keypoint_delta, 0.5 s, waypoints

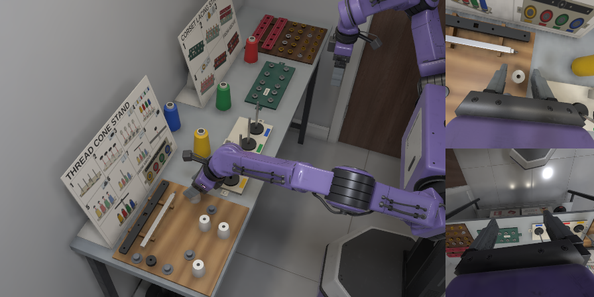R 356 872 1095, 0 100 0, -29 0 -96, 94. L -93 1059 793, -51 84 21, 38 0 93, 51. Base. Camera 1131, 0 75 66, 100 0 0

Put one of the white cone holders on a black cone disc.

R500500500 L501524500 B500500500
